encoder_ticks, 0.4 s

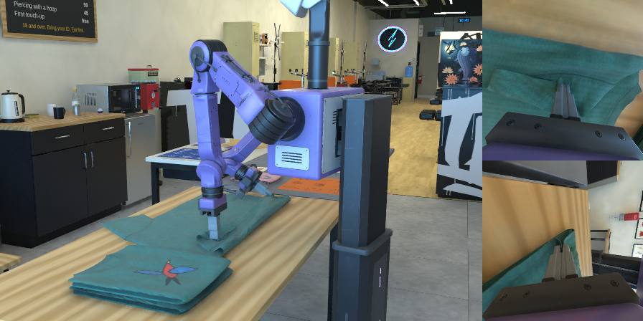R joints 91 27 37 67 88 125 57, 390 -309 832, -84 -15 -53, -52 -9 85, 4. L joints 133 -6 8 138 16 3 3, 290 200 822, -5 -1 -100, -18 98 0, 0. Torso joints 776. Base. Camera -634 1476 1346, 54 -82 -18, -84 -54 0
3085,2360,2470,2807,3055,3475,2702,4,3561,1977,2137,3614,2226,2081,2083,0,776,0,0,2048

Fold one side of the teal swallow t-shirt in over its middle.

3090,2362,2470,2813,3054,3476,2703,19,3601,1976,2139,3631,2234,2054,2090,3,776,0,0,2048
